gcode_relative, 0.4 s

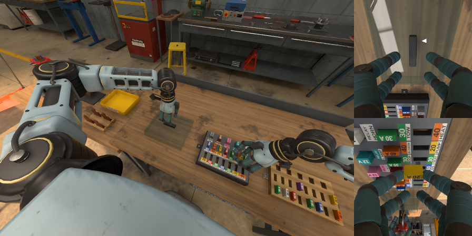R 384 -106 114, -3 44 -90, -100 -6 0, 24, tips 18 -20 131, 19 21 130, -19 13 129, -19 -13 129. L 424 241 113, 0 0 -100, 100 6 0, 38, tips 19 27 131, 19 -27 131, -19 -27 131, -19 27 131. Base. Camera 119 35 586, 54 29 -79, 47 -88 0

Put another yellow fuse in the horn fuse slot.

T1 G91 G1 X-15.1 Y88.5 Z-4.3 A0.0 B0.0 C0.0 S9.8
T1 M100 (thumb) 0.0 -3.0 1.6
T1 M100 (index) 0.0 6.3 2.9
T1 M100 (middle) 0.0 7.3 2.6
T1 M100 (ring) 0.0 -6.4 2.6
T2 G91 G1 X-0.1 Y0.3 Z0.0 A0.0 B0.0 C0.0 S37.9
